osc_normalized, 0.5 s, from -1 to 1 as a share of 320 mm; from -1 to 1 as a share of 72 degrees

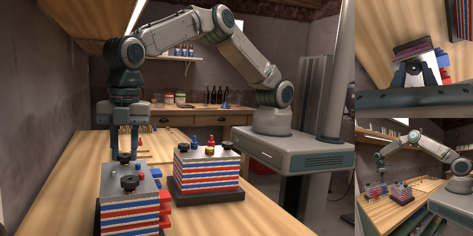R 654 251 1006, 0 0 -100, -97 23 0, 31. Base. Camera 680 756 1180, -28 -95 -17, -96 27 4

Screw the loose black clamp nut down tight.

[0.000, -0.003, 0.000, -0.001, 0.001, -0.146, 0.66, 0.000, 0.000, 0.000]
